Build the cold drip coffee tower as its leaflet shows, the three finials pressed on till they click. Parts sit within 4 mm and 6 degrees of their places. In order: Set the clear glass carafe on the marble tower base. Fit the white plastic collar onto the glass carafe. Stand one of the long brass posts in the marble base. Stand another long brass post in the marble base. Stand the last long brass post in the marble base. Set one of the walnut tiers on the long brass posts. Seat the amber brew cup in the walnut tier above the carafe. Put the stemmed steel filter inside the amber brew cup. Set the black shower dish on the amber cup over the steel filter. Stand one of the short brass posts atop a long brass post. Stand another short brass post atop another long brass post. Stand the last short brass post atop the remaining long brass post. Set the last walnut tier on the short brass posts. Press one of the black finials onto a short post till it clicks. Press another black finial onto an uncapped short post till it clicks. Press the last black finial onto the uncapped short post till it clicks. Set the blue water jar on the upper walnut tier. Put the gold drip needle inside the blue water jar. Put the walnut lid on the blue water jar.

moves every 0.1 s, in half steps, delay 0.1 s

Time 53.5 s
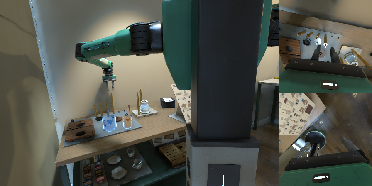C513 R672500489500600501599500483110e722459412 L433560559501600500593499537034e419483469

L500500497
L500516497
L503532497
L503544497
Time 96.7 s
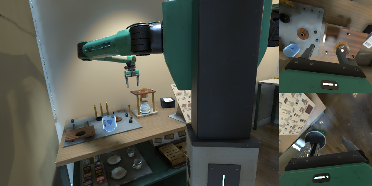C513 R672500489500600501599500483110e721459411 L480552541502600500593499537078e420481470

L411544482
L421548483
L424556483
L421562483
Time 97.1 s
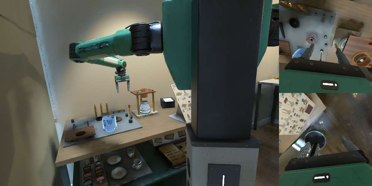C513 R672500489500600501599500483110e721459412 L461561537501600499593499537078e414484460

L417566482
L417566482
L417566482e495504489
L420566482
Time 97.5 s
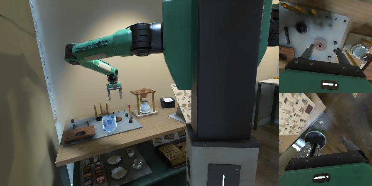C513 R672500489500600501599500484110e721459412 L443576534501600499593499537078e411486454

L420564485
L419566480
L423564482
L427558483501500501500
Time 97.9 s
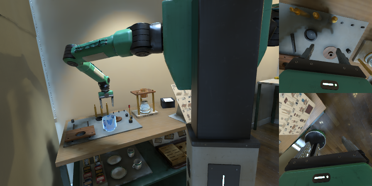C513 R672500489500600501599500484110e721459412 L426590531502600499593499537078e410488452

L438548487
L451538489
L468526492
L478516494
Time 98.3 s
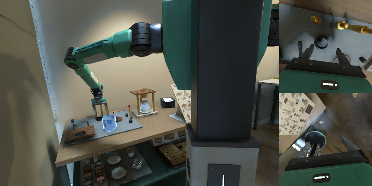C513 R672500489500600501599500484110e721459412 L412602529501600500593499537078e411491453

L489506497
hold
hold
hold
hold
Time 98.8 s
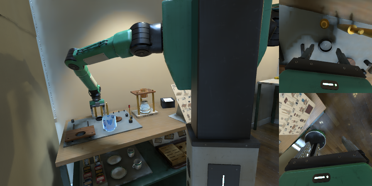C513 R672500489500600501599500484110e721459412 L409604528501600500593499537078e412493454

hold
L503496497
hold
L501498499
hold
L501498499
L501504499
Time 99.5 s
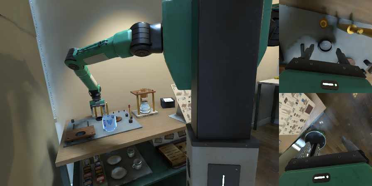C513 R672500489500600501599500484110e721459412 L409604528501600500593499537078e412493454

L501518499
L501528499
L503526500
L500518500
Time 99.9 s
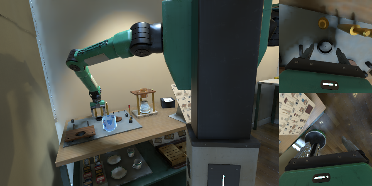C513 R672500489500600501599500484110e721459412 L410608528501600500593499537078e413494455

hold
hold
L500496497501500501460
L500496497501500501460
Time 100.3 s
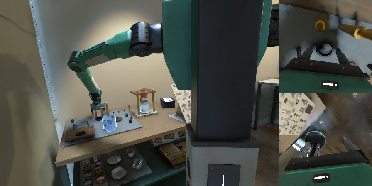C513 R672500489500600501599500484110e721459412 L410611528501600500593499537078e413496457

L501498499500500500460
L501498499500500500490
L501498499500500500490
L500496497500500500490
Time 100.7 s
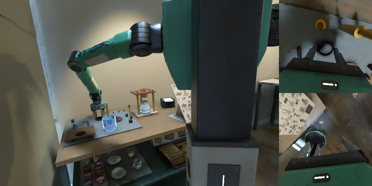C513 R672500489500600501599500483110e721459412 L410611528501600500593499537061e413496456

L501490499
L504476499e497486500
L508458500
L521442508
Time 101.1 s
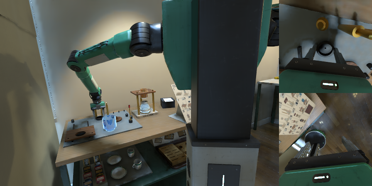C513 R672500489500600501599500484110e721459412 L410609528501600500593499537061e413494456

L539434515
L559432525
L571430532
L578430534
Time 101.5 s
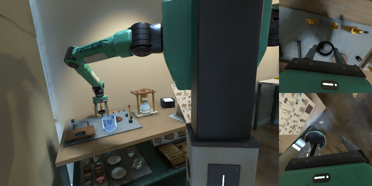C513 R672500489500600501599500483110e721459412 L417596532501600500593499537061e411490454

L582428532
L584428528
L584426525e512484527
L584426523
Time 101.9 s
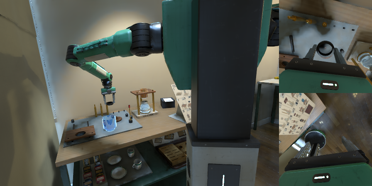C513 R672500489500600501599500484110e721459412 L434581539500600500593500537061e412487456

L586426521
L586428518
L584430517499502499500
L576434517
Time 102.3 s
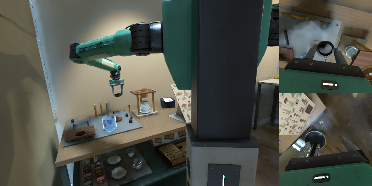C513 R672500489500600501599500484110e721459412 L452565544500600500593500537061e415484462

L570444514
L572454507e523486536
L576464502e526486539
L585470503e531488545
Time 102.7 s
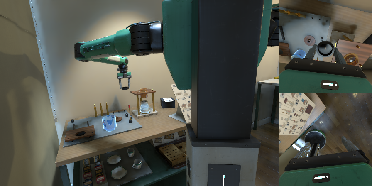C513 R672500489500600501599500484110e721458412 L468553547501600500593500536061e419482469

L592474502
L595484499
L592498493
L581508490
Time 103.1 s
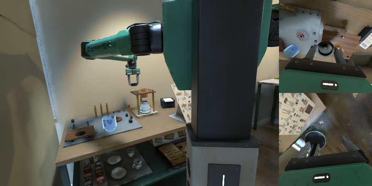C513 R672500489500600501599500483110e721459412 L487548547501600499593500536061e426480478

L568510491
L548508493
L530504494
L514502495
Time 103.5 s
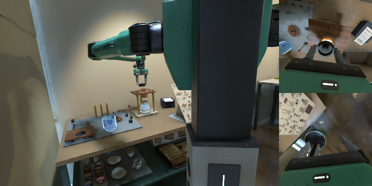C513 R672500489500600501599500484110e721459411 L502551546500600499593500536061e432482485

hold
hold
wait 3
L497498497
hold
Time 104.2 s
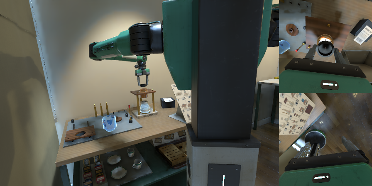C513 R672500489500600501599500483110e721459411 L504551545501600499593500536061e433482485

hold
hold
L499508499
L499516499
L499520499e504500504
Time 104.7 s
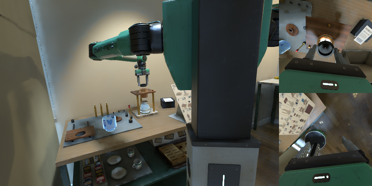C513 R672500489500600501599500484110e721459411 L503552545501600499593500536061e433482485

L499518499
L499516499
L499518499
L499516499
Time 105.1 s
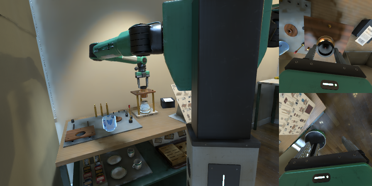C513 R672500489500600501599500484110e721459412 L503556545501600499593500536061e433483486

L500512497
L500506497
hold
hold
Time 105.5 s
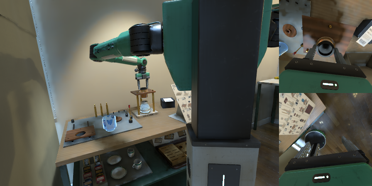C513 R672500489500600501599500484110e721459412 L503559545501600499593500536061e434484486

L499502499500500500513
hold
L500500497
hold
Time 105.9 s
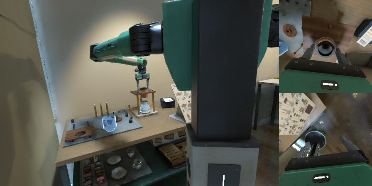C513 R672500489500600501599500483110e721459412 L503559545500600499593500536074e434484486

L500486497
L499470499
L492458500501500499460
L479452501
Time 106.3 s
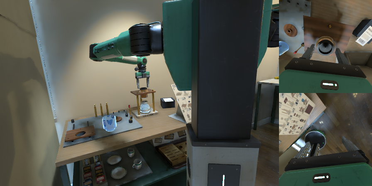C513 R672500489500600501599500484110e721459412 L503555545501600499593500536074e433483486

L459462503
L440482504
L421498506
L405508507e467496465
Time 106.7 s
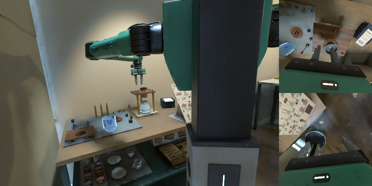C513 R672500489500600501599500484110e721459411 L493550547501600500593499536034e429481481

L395516508
L394524509
L395532508
L398538508
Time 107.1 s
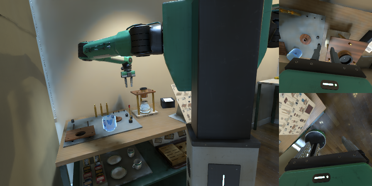C513 R672500489500600501599500483110e721460412 L472554549501600500593499536034e421482472

L401542508
L402546507e492508488
L404548508
L404550508
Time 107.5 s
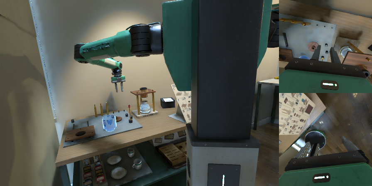C513 R672500489500600501599500483110e721460412 L450564551502600500593499536034e418484467

L406550505
L412546506
L423540506
L436532505
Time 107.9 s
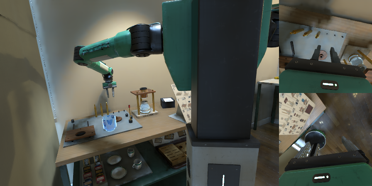C513 R672500489500600501599500484110e721459412 L431575553502600500593499536034e417488466

L453524503
L467516500
L483506499
L493500498
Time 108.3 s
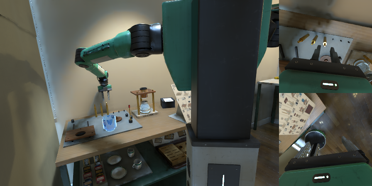C513 R672500489500600501599500484110e721459412 L421580554502600500593498536034e418491467

hold
hold
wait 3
L504496499
Le505494511
